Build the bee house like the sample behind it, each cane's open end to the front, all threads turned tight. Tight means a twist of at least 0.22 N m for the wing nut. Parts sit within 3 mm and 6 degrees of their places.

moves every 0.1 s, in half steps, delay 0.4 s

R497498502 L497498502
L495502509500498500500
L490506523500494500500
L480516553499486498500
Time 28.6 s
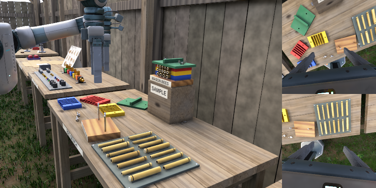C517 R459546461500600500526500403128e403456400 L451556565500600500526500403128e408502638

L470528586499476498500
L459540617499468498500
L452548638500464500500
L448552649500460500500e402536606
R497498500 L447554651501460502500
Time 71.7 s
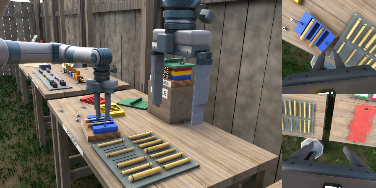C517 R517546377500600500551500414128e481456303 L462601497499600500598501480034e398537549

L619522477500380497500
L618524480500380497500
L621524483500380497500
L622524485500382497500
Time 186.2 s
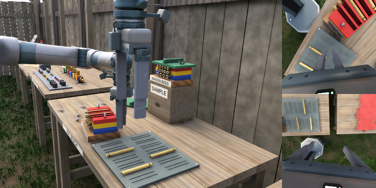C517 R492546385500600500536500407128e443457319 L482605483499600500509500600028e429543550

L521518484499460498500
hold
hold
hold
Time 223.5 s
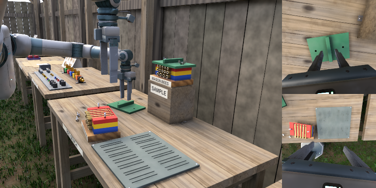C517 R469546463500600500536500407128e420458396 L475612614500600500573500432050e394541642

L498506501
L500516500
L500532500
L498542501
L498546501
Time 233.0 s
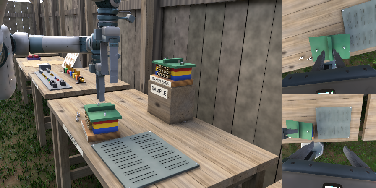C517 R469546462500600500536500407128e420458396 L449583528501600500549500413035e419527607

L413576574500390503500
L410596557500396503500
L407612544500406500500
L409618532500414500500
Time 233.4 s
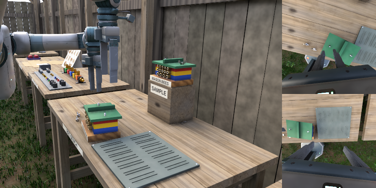C517 R469546463500600500536500407128e420458396 L439582544501600500590499455035e411527623

L416616522500424500500
L427606516498434501500
L442584510498450501500
L456562506498464501500
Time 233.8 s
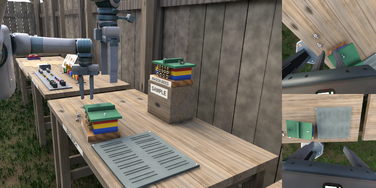C517 R469546462500600500536500407128e420458396 L425598552501600500600499508035e403538634

L474536502500480500500
L486516501
hold
hold
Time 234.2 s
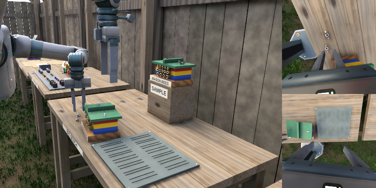C517 R469546463500600500536500407128e420458396 L415614554500600500592500539035e397550637

hold
L498508501
L498518501
L498532501
L498542501
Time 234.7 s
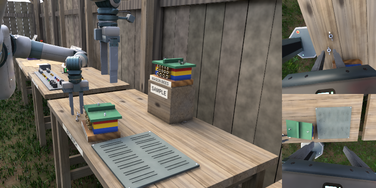C517 R469546463500600500536500407128e420458396 L414616554500600500590500543035e396552637

L496544501
L496538501500500500500e493518500
L497524500
hold
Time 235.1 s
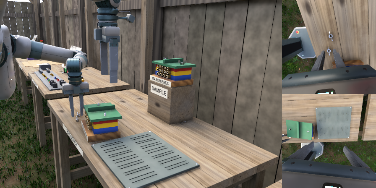C517 R469546463500600500536500407128e420458396 L414620554500600500590500543035e396555637

hold
hold
L497500502500500500471
hold
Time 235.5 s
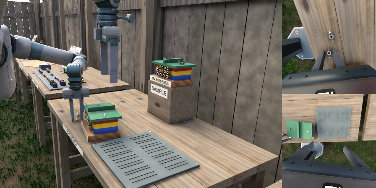C517 R469546463500600500536500407128e420458396 L414625554500600500590500543035e395557637

hold
hold
hold
hold
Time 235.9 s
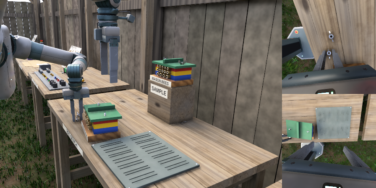C517 R469546463500600500536500407128e420458396 L414625554500600500590500543017e395557637

L498484501500498500500
L500464500500496500500
L506426495500484500500
L515394491500468500500
L531370484500440500500
L544364479500414500500
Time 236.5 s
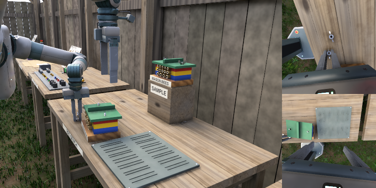C517 R469546463500600500536500407128e420458396 L414624554500600500590500544017e395557637

L555374473500394500500e546426465
L561392468500382500500e546408462
L564416468500378500500e540406464
L566434467500376500500
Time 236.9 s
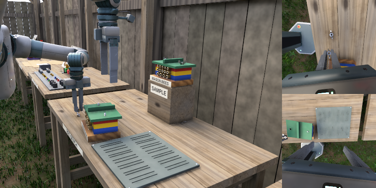C517 R469546463500600500536500407128e420458396 L418606552500600500575500566017e400547635

L564454468500374500500
L564468468500376500500
L561482471500380497500
L556490472500390497500
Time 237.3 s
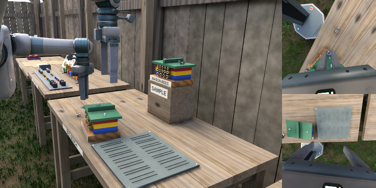C517 R469546462500600500536500407128e420458396 L429591547500600500518500598017e407533628

L546496477500410497500
L533498484500434500500
L518498491500460500500
hold
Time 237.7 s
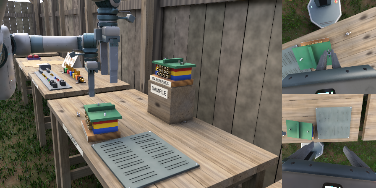C517 R469546463500600500536500407128e420458396 L439587542500600500453500588017e412529622

L500498500
hold
hold
L501510504
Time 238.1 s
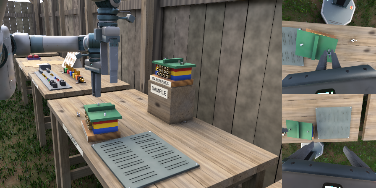C517 R469546463500600500536500407128e420458396 L444587540499600500430499571017e414529618

L502520506
L505534509
L506540511
L503538508500500497500
L501532504
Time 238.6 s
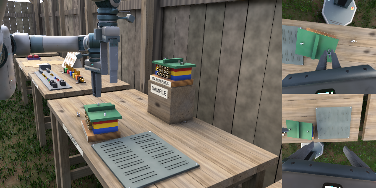C517 R469546463500600500536500407128e420458396 L444587540500600500429500571017e414530619

L498526501
L498522501
L498516501
hold
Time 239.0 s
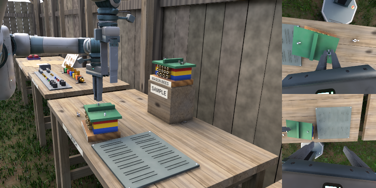C517 R469546463500600500536500407128e420458396 L445593541500600500429500570017e413533619

hold
hold
L498500501500546500500
L498500501500592500500
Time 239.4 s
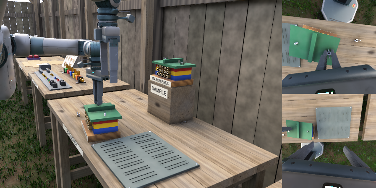C517 R469546463500600500536500407128e420458396 L445597541500600500429500571017e413535619

L498500501500630500500
L498500501500644500500
L498500501500650500500
L498500501500650500500
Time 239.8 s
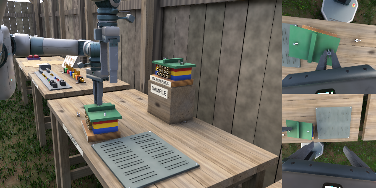C517 R469546463500600500536500407128e420458396 L445597541500600500437500578017e413535619

L498500501500650500500
L498500501500650500500
L498500501500650500500e500490500
L497500500502650499500
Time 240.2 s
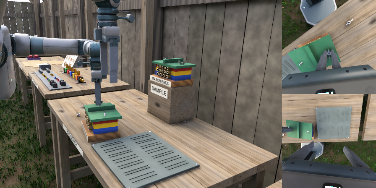C517 R469546463500600500536500407128e420458396 L445597541500600500510500599017e413534620

L497500500502650499500
L497500500502650499500
L497498500502650499500
L497498500500650500500
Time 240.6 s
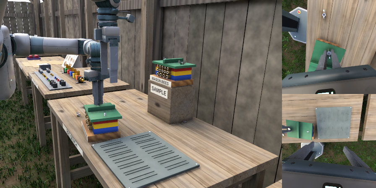C517 R469546463500600500536500407128e420457396 L445597541500600500580500560017e413533620

L497498500500650500500
L497498500500650500500
L497498500500648500500
L497498500502648499500
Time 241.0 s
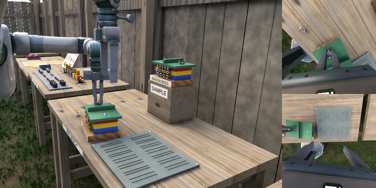C517 R469546463500600500536500407128e420457396 L445597541500600500598500481017e413531620

L497498500502650499500
L497498500502642499500
L497498500500604500500
L497498500500552500537
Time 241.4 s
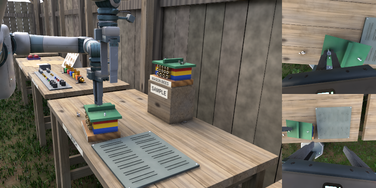C517 R469546463500600500536500407128e420457396 L445597541500600500553500415017e413531620

L497498500500478500500
L497498500500416500500
L497500502500372500500
L497500502500354500500
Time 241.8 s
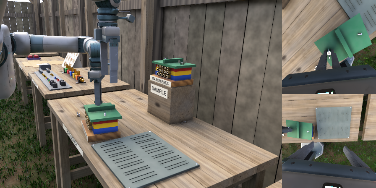C517 R469546463500600500536500407128e420457396 L445597541500600500485500401017e413530620

L497500502500350500500e500506500
L498500501500348500500
L498500501500348500500
L498500501500348500500
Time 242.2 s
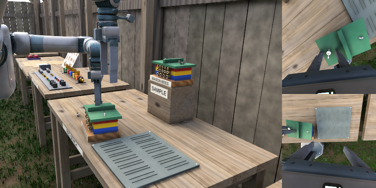C517 R469546462500600500536500407128e420457396 L445597541500600500527500404054e413531620

L497500502499348498500
L497500502499348498500
L497500502499348498500e500502500
L497500500500348500500
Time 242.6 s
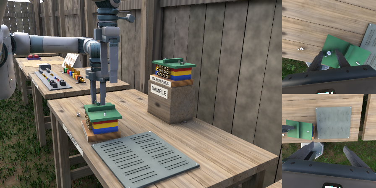C517 R469546463500600500536500407128e420458396 L445598541500600500590500456054e413532619

L497498500500346500500
L497498500500346500500
L498498501500364500500
L497500502500408500500
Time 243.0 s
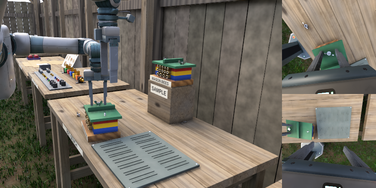C517 R469546463500600500536500407128e420458396 L445598541500600500593500538054e413533620

hold
hold
L497498500
hold
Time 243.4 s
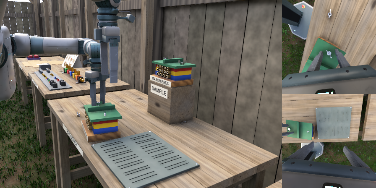C517 R469546463500600500536500407128e420458396 L445598541500600500537500593054e413534619

L497498500499500498460
L498498501499500498460
L498498501499500498468
hold
